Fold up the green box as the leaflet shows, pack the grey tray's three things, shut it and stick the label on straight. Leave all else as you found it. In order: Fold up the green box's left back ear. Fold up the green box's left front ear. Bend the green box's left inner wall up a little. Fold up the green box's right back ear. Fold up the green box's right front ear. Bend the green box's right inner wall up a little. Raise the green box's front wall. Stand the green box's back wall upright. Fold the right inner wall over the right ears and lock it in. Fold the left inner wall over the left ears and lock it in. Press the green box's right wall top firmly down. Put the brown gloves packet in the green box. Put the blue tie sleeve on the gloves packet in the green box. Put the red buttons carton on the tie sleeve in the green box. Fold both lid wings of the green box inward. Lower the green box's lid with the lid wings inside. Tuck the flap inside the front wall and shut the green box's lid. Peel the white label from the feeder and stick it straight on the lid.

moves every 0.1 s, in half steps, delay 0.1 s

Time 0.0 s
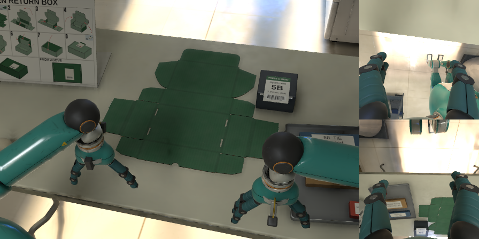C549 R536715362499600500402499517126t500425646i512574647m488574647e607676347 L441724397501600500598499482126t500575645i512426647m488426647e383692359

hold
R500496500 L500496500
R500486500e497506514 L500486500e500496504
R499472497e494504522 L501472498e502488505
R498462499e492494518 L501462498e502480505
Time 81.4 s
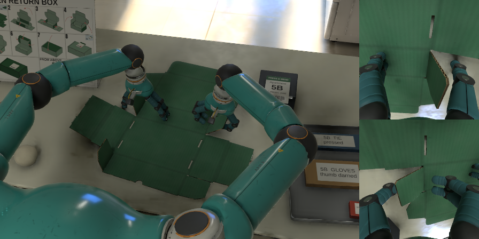C549 R510758470481597516409477535046t500468630i512531631m488531630e552692394 L457763492504600505407502538126t500576645i512425646m488425646e398691444

R455480523t500499500i500498500m500499500
R453494522501500503500i500495500m500495500 Li500503501
R454504525503500506500i500494500m500494500 Li500503501
R460518521505500512500i500489500m500488500
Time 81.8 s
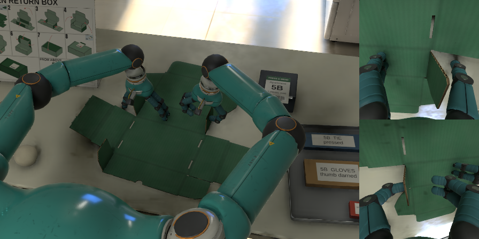C549 R500753474481597516409476535046t500466630i512529631m488530630e546691399 L457763492504600505407502538126t500576645i512425646m488426647e398691444

R467530518506500515500t500504500i500499500m500499500
R474536513506498515500i500501499 Li500504502
R482536511505498512500t500507499i500500499m500501499 Lt500490504
R486534508503500506500t500507498i500497499m500498499
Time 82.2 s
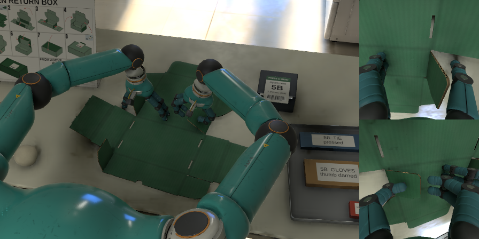C549 R492758477471594519412466533039t500468630i512524630m488525630e543696400 L457763492504600505407502538126t500576646i512425646m488426647e398691444

R489530508503500504500m500496499 Lt500490503
R494522506501500503500t500504499i500496499m500496499
Rt500504499i500496499m500496499 Lt500490503i500505502
R499508502t500505499i500496499m500496499
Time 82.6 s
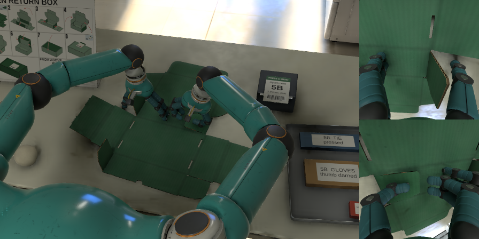C549 R490762478468592521413463532030t500474628i512521629m488522629e542700400 L457763492504600505407502538126t500576645i512425646m488426647e398691444

R502496501498500499500t500505500i500496500m500496500
R510476499496500495500t500503500i500499500m500499500e506474501 Lt500489504
R521454496496500491500t500499501i500502501m500502501 Li500506502
R530444492495500488500t500490504i500513502m500512502
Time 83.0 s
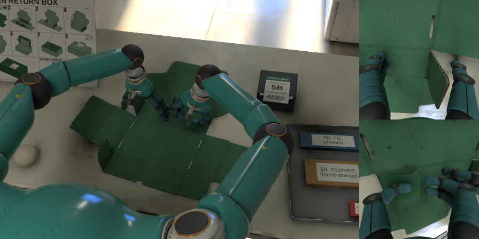C549 R491760478470593520412465533022t500479627i512517629m488518629e542697400 L457763492504600505407502538126t500576645i512425646m488426647e398691444

R536444488493502487500t500489503i500513502m500512502
R543444485494502490500t500491502i500511501m500510501
R548444484496500491500 Lt500488504
R536462488497500494500 Li500507503
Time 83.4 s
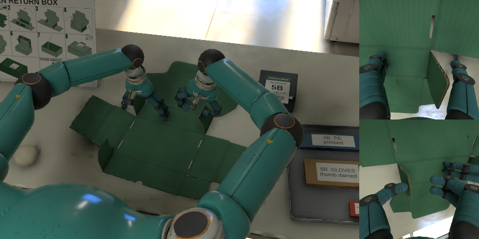C549 R499747475479596517410474535043t500469630i512529631m488529631e546689399 L457763492504600505407502538126t500576645i512425646m488426647e398691444

R514486499
R503502504t500500499
hold
Li500508503
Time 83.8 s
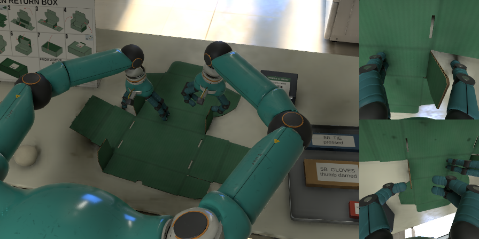C549 R504742473482597516409477535046t500468630i512531631m488531631e549685397 L457763492504600505407502538126t500576645i512425646m488426647e398691444

Lt500488504
hold
R501506507
Lt500487505i500509504
R500506504
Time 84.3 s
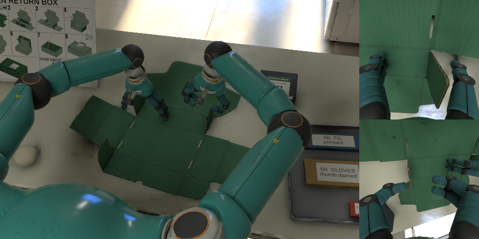C549 R504742473482597516409477535046t500468629i512531631m488531631e548686397 L457763492504600505407502538126t500576645i512425646m488426647e398691444

R500504504 Lm500503501
hold
R501502503 L499530497i500510503
R499504474497500501500 L498498499
R495506435496500503500e545492461 L498452499
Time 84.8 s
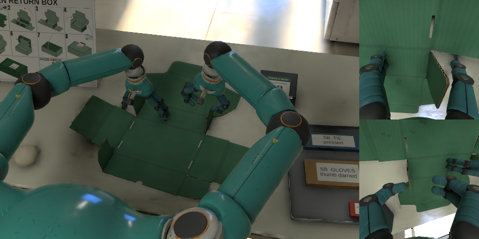C549 R503742473482597516409477535046t500468629i512531631m488531631e548686397 L457763492504600505407502538126t500576645i512425647m488426647e397691444

R492504413e553488452 L500408496m500501500
R491502406496500503500e550490448 L498390492500500500500t500505498i500496498m500498499
R491506406 L484416471t500510496i500493497
R492508408495500504500 L469452441499500502500t500510496i500492497e432460503
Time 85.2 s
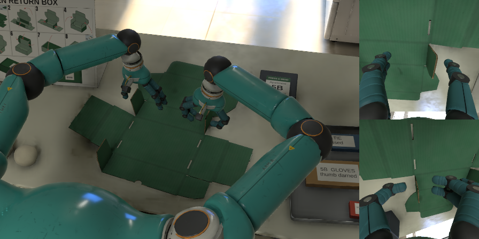C549 R502743456481597514409477535046t500468629i512531631m488531631e559684388 L457746491505600504408503538116t500565649i512434649m488428647e394682445

R489506409495500504500 L456476415498500503500e418470500
R490504407495500502500 L450490396495500504500t500503499e416478494
R491506410495500502500 L446498387495500504500i500499500e423482491
R492508417495500504500 L444502388495500504500e429484488
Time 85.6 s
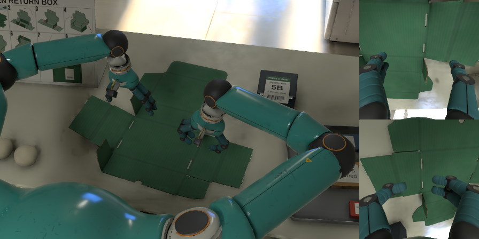C549 R500744436479597512410476536046t500468629i512531631m488531631e567682377 L448739474503600503408501538126t500574646i512426646m488427646e377675444

R494518433 L446504392495500504500e439486486
R497528448 L450504396495500504500
R498542467497500501500 L463524424
R499556481 L480552459
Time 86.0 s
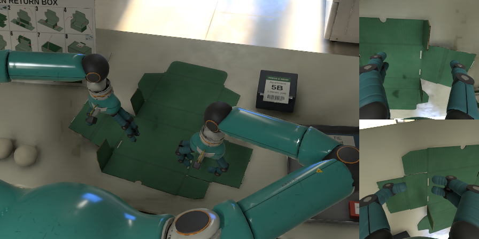C549 R499748420478597511410475536046t500468629i512531631m488531631e571682369 L436739450500600502408500538126t500575645i512426646m488427646e363672441

R500564491 L493574484
R502560497 L498580495497500501500
R503550499 L501576498
R500536500 L500566500e510530503
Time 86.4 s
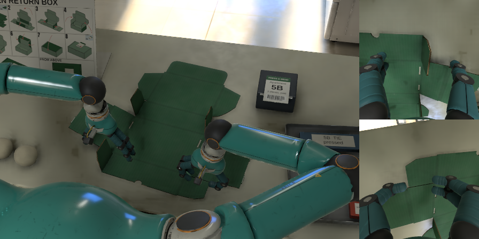C549 R499760418477597510410475537046t500468629i512531631m488531631e571688368 L434753444499600500408499538126t500575645i512426646m488427646e361679441

R500526500 L498552499
R500520500 L500538500
R498516499t500500501 L500526500
R500516500 L498524499i500502501m500501501
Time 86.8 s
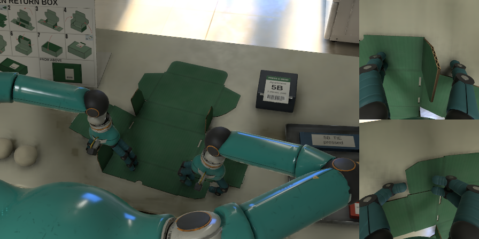C549 R499765418478597510410476537046t500468628i512531631m488531631e571691369 L434763445501600500408501538126t500575645i512424646m488425646e362684442

hold
Rt500499502
Rt500499503 Li500503501m500502501
R495514502 Lt500498500
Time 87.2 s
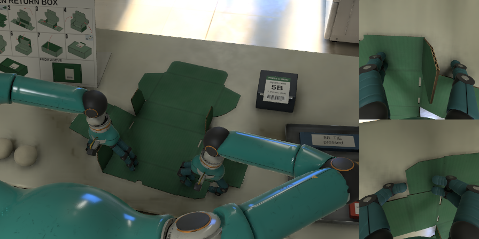C549 R499766418479597510410477537046t500469628i512531631m488531631e571691369 L434763444502600500408502538126t500576645i512425646m488425646e361684442

R488514505500498504500 Lt500498501
R482514508t500499503 Lm500502501
R478514511 Lt500497502i500503502m500502502
R475514511t500501504 Li500503502
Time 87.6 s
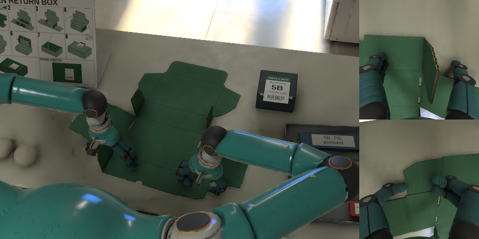C549 R498766418480598509409478536047t500467628i512531631m488531631e570692371 L434763444502600500408502538126t500577645i512425646m488426646e361684442

R474514513 Lt500496502
R475514511t500507504
Rt500510503 Li500503501
R483516509503498511500t500513503 Lt500496501
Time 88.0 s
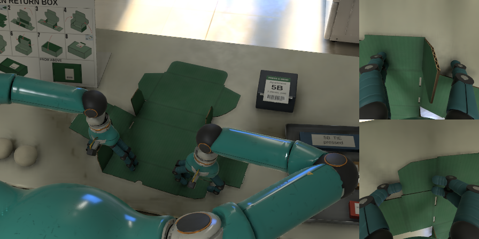C549 R496765419481598509409479537056t500458630i512531631m488531631e568693374 L434763444503600500408502538126t500576645i512426647m488426647e361684441

R483516509504498514500t500516502 Lt500495501m500501500
R483514509505498516500t500517501 Lt500495502
R483514509506498517500t500519501 Lt500495502
R487512507506498515500t500518500
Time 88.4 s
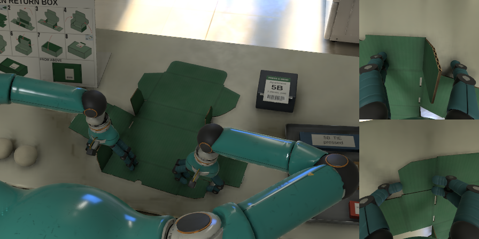C549 R495765419478597509410476536053t500461631i512531631m488531631e569692373 L434763445503600500408502538126t500576645i512427647m488427647e361684441

R484510507504498514500t500518499
R482510508504498514500t500518498
R482508508506498515500 Lm500499499
R483504506t500515497 Li500500501
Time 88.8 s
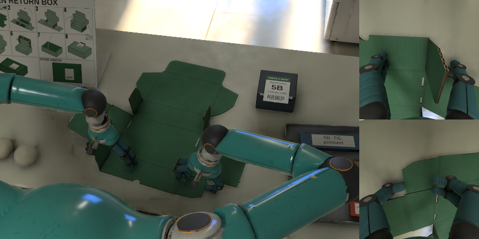C549 R496764419475596511411472536048t500466631i512531631m488531631e570692370 L434763445503600500407502538126t500575645i512428647m488428647e361684441

R482500508 Li500499500
R480490507t500514496 Lm500498499
R479478509 Lt500496502
R482472511 Li500499500m500498500
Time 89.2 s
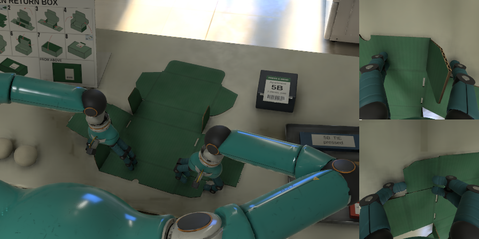C549 R495763419471595512412469535044t500470632i512531631m488531631e571692369 L434763445502600500407502538126t500575645i512427647m488427647e361684441

R478468511t500511496e496484511
R474470513t500510496 Lm500497500
R472472514
R469476515t500508498 Lm500497499
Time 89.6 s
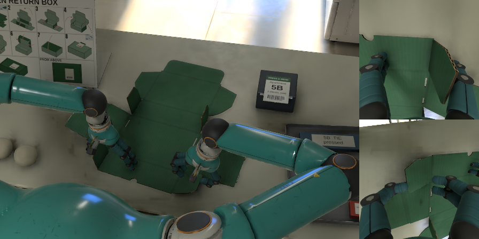C549 R493757420471595512412469535043t500471630i512531631m488531631e570688370 L434763445502600500407502538126t500575646i512427647m488427647e361684441

R469482515t500506500 Li500499499
R477492512t500502503
R486502508t500498504
Rt500495506
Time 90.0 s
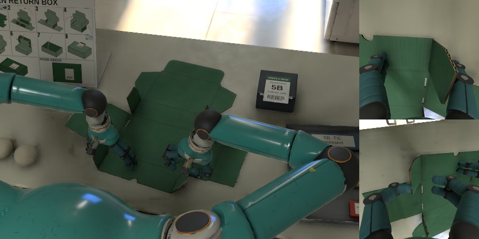C549 R489751422470595512412468535035t500479625i512531631m488531631e568687374 L434763445502600500407502538126t500575646i512426647m488426647e361684442

Rt500492506 Li500499500m500497499
Rt500491507 Lt500497501
Rt500491506 L500524496499500506500
Rt500493506
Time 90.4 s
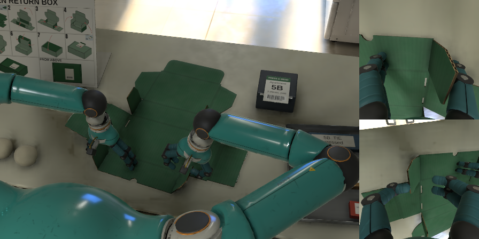C549 R488751422470595513412468535040t500474626i512531631m488531631e568687374 L434763445502600500407502538126t500574646i512426646m488426647e361684442

hold
Lt500497501
Lm500497498
Rt500503502
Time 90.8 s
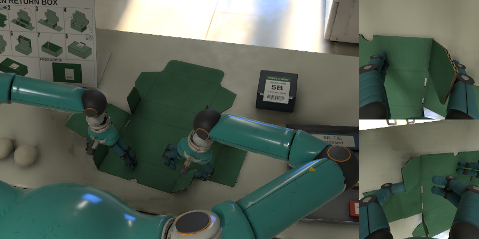C549 R489751422471595512412468535050t500464630i512531631m488531631e568687374 L434763445502600500407502538126t500575646i512426647m488426647e361684441

Rt500505501 Lt500497501
Rt500506501
R495510504501500503500t500507500 Li500498500
R502520501498500499500t500507501 Lm500498500
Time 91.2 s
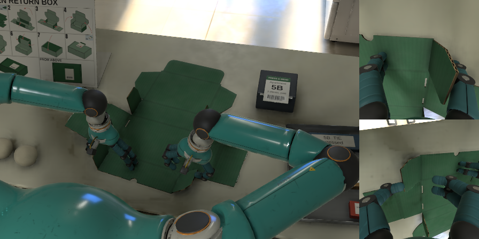C549 R489751422471595512412469535050t500464631i512531631m488531631e568687374 L434763445502600500407502538126t500575645i512426647m488425645e361684442

R511532497496502495500t500507501
R520542493496500491500t500507501 Lm500500501
R524550490496500491500 Lm500502501
R520552493496500495500t500506500 Li500498499
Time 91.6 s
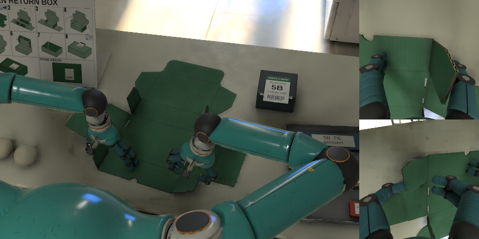C549 R492756420476597510410474536048t500466631i512531631m488531631e568689374 L434763445502600499407502538126t500575645i512426647m488423645e361684442

R512544495 Lm500503501
R500528500500500500500t500502500
R490514506 L499524497t500497502m500504502
R477508512t500500501
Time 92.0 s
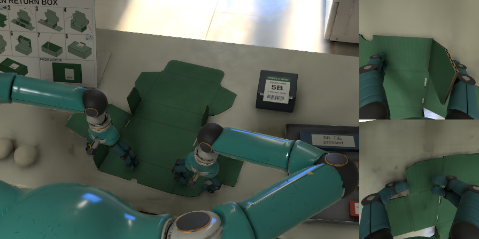C549 R495765419479597509410477537043t500471631i512531631m488531631e568693373 L434763445502600500407502538126t500575645i512425646m488423645e361684442

R466506515t500500501 Li500499500m500505502
R466500515e483504527
R469494515t500508500 Lt500496502m500505502
R469480515t500513499
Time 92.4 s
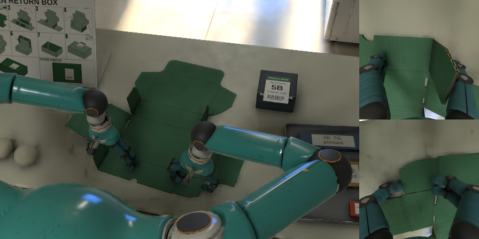C549 R492764421481598508410479538055t500459632i512531631m488531631e566693377 L434763445502600499407502538126t500576645i512427647m488425646e361684442

R465464517t500515498
R459458520t500518497
R453464522t500519496 Lt500496501
R447474525t500519496
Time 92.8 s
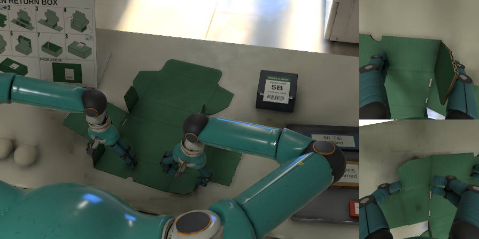C549 R486758423480598508410479537055t500459634i512531631m488531631e563691382 L434763445503600500407502537126t500575646i512426647m488428647e361684441

R440484528t500510498i500495500m500495500 Lm500499500
R440500528504498509500t500509497i500497499m500497499
R443516528507498516500t500507498 Lm500498499
R445532524509498521500 Lm500497499
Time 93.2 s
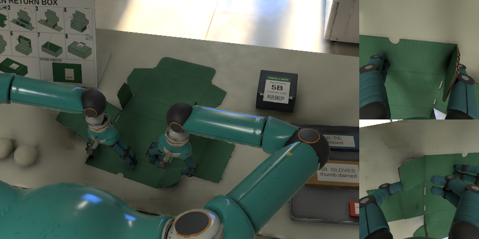C549 R477753426480598508410478538055t500456632i512529631m488528630e557691389 L434763445503600501407502537126t500576645i512425647m488429648e361684441

R460542519506498517500t500513497i500498500m500498500 Li500501500
R477534512506500515500i500498500m500498500e500524496 Lt500494502
R484530507505500512500t500502499i500496501m500496501 Li500505501
R487528507503500506500t500508500i500496501m500496501 Li500506502m500502501
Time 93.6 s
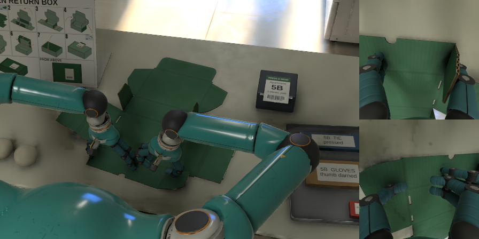C549 R468760430468594513413466536040t500470629i512527630m488527630e554698391 L434763445502600501407502537126t500576645i512422645m488424646e361684442

R492524507503500504500t500510501i500496501m500496501 Li500506502
R495516504t500507500i500495500m500495500 Lt500494503i500506503
R499512502t500503500i500497500m500498500 Li500507503m500503501
R500500500499500502500t500501499i500496499m500496499 Li500507503
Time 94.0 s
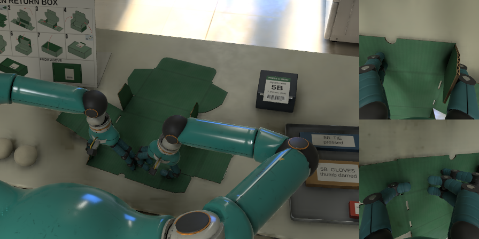C549 R466763431466593515414463535029t500477629i512523631m488522631e553700391 L434763445502600501407502537126t500576645i512423645m488425646e361684442

R506486497498500499500t500502498i500497498m500497498 Lt500493503i500507503m500503502
R516464495497500494500t500499499i500500499m500500499 Li500508503m500503502
R525448493496500491500t500495500i500506500m500505500 Lt500493503
R531442490495500488500t500489502i500512501m500512501 Lt500493503i500509504
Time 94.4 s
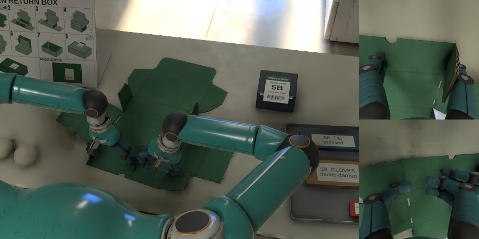C549 R468759430469594513413466535023t500479628i512519629m488519629e554697391 L434763445502600500407502537126t500576645i512424645m488425646e361684442

R540442486493500487500 Lm500504502
R547442483494500490500t500494502 Lt500492503i500509504
R544448483495500493500
R525472491t500499500 Li500510504
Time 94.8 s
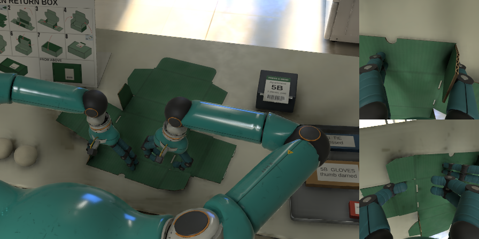C549 R477746427477597510410475536044t500468630i512530630m488530630e558688388 L434763445502600500407502537126t500576645i512424646m488425647e361684442

Li500510503
hold
Li500511503m500504501
L495518497
L491502500t500491503
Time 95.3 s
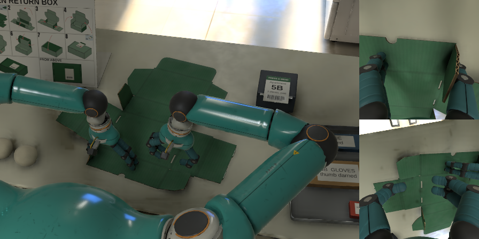C549 R480742425478597509410477537046t500467630i512531630m488531630e560685387 L434763445502600500407502537126t500576645i512425646m488425647e361684442

L482484504
L475466509
L473450512t500502499i500500501m500500501
L475436511t500506498i500493498m500498499
